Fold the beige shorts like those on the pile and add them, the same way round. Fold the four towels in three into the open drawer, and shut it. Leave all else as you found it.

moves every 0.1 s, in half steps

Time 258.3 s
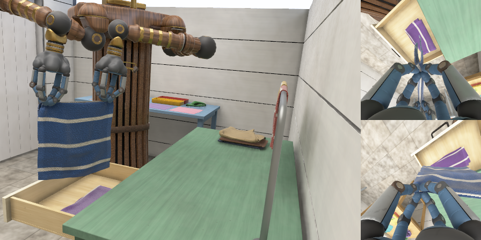C512 R380548510487599490598512487010t500484678i513495677m499514677r487504677e304451572 L426548545486598490598512486006t500516677i513496676m499490674r490501674e529487599

hold
hold
hold
hold
hold
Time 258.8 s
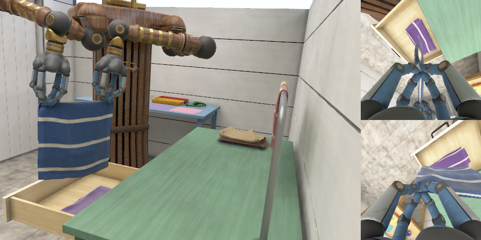C512 R380548510487599490598512487010t500484678i513495677m499514677r487504677e304451572 L426548545486598490598512486006t500516677i513496676m499490674r490501674e529487599

hold
hold
hold
hold
hold
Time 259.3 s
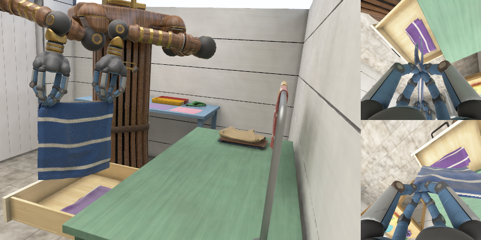C512 R380548510487599490598512487010t500484678i513495677m499514677r487504677e304451572 L426548545486598490598512486006t500516677i513496676m499490674r490501674e529487599

hold
hold
hold
hold
hold
